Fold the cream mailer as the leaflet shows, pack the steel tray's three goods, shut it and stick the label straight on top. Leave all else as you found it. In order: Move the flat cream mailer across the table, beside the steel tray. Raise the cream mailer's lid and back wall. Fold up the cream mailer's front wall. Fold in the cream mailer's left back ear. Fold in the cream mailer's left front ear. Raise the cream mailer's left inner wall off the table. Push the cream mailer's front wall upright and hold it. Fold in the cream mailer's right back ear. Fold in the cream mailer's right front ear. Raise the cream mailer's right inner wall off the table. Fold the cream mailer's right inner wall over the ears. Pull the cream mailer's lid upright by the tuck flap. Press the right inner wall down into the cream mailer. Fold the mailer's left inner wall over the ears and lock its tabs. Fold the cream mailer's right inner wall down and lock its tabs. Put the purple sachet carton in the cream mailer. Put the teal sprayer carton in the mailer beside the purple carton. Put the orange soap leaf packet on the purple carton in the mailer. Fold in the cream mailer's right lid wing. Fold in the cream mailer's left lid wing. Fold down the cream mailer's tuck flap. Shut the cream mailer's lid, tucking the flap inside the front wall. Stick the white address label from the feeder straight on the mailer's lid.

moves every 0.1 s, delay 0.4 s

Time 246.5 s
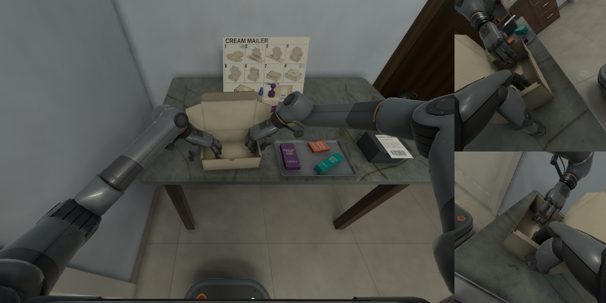C549 R530635371500600500400500497004t517539621i525558623m506559623r486561620e592550307 L479640363498600500402497483086t517504623i528403625m506401625r483402621e417601284 E500550

Rt504526488i499483493m500491496
L498509500t500496500i500502500m500502501r500503500
Rt503522490i499486494m500492496 L499490499498500502500t500491500i499508500m500508500r501509500
Rt503520492i499487495m500493497r500498500 L501470499498500501500t500487500i499511500m500511500r501512500
Rt503518493i499488495 L503458501t500488500i499511500m500511499r501512500
Rt502517494i499489496m500494497 L503462499500497500500t500488500i499511500m500512500r501512500
Rt502516494 L506471495502487497500t500496500i500505500m500511500r500505500
Ri499490496r500497499 L510478490503478493500t500497500i500504500m500505500r500504500
Rt502515494 L515484487504474492500t500502500i500501500m500500499r500502500
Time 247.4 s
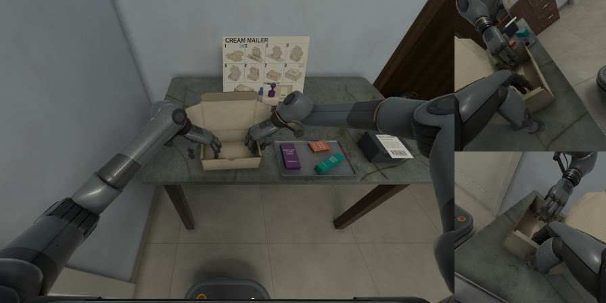C550 R530635370500600500400500497004t517539621i525558623m506559623r486561620e592550306 L479634362498600498402497483070t517496624i527410625m506408625r484411621e416600284 E500550

L518488486504472492500t500494500i500504500m500501500
L522492485504473492500t500499500i500502500m500502500
L525494485505473492500t500495499i500503499m500501500e517526473
Rt502514495i499491497r500498499 L528496484506472493500t501488498i499508499m500504499e525526474
L531497484506472495500t500501500i500501500m500501500e531523478
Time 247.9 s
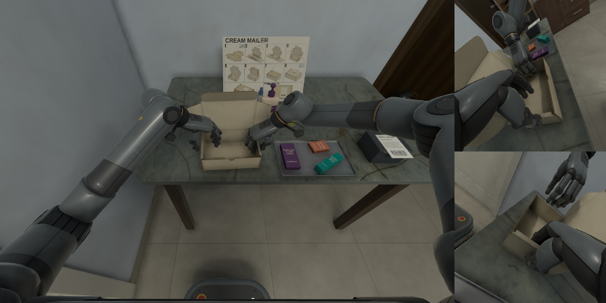C550 R530635370500600500400500497004t517538621i525558623m506559623r486560620e592550306 L484618358505600503411506456050t517487624i527420625m506420624r485421621e413603279 E500550

L536499484506472497500t500504501i500498501
L540502484507472498500
L541504485507472498500i500498500e539509496
R500506500 L541505487506473498500e531500513
L537509495505478499500e522492525
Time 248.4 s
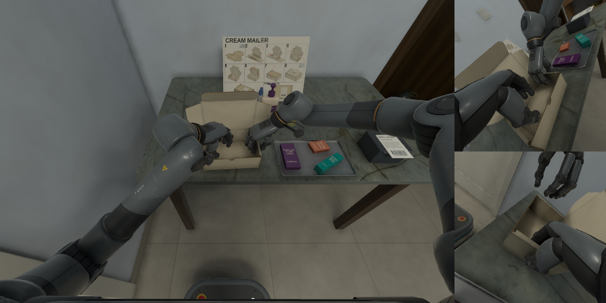C550 R530635370500600500400500497004t517538621i525558623m506559623r486560620e592550306 L498614350513597518447523418036t517478623i526427624m506423624r485422621e424616265 E500550

L531514503504484500500e518488529
L525518509502488500500e514487528
L519519511501491499500e514490520
L511518510500494500500e509495509
L504516507500498500500
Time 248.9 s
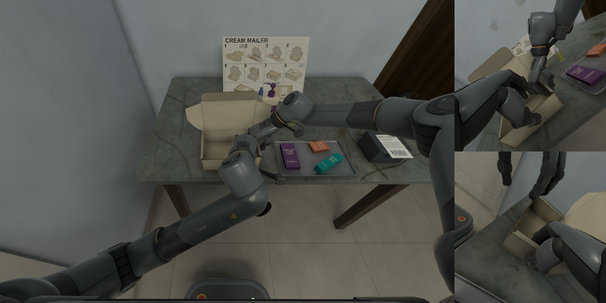C550 R530635370500600500400500497004t517538621i525558623m506559623r486560620e591550306 L518615343504594534493534406045t517484624i526423625m506423624r485422621e442618268 E500550

Rt502514495i500492497m500494497 L500511504
L499504502
hold
hold
L501503502
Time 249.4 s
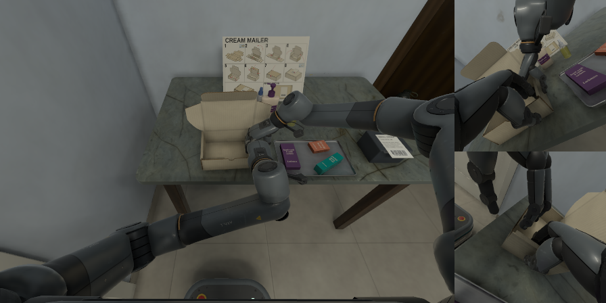C550 R530635370500600500400500497004t517538621i525558623m506559623r486560620e591550306 L527624348499593537507537407045t517484624i526423625m506423624r485422621e448614276 E500550

L502506503
L502508503
L501511502
L500515502
R500506501 L500517503
L499518503
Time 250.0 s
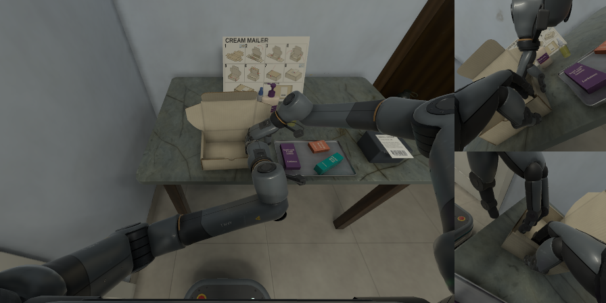C550 R530635370500600500400501497004t517538622i525558623m506559623r486560620e592550307 L528626349499593537507537407045t517484624i526422625m506423624r485422621e448614276 E500550

L498519504i500503501
L498519505i500505501
L498520505
L498521505i499506500
Li499507500
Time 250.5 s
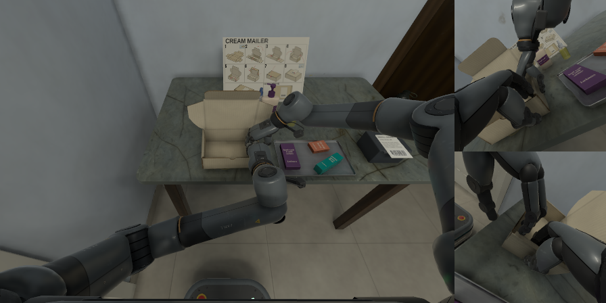C549 R530635371501600501400501497005t516538622i524558623m506559623r486560620e592550307 L528627349500592540507540409046t517484624i527419624m506423624r485422621e448615276 E500550

L497521505i499508500
hold
Rt502514496i500493498m500493497 Li499510501
hold
Li499511500
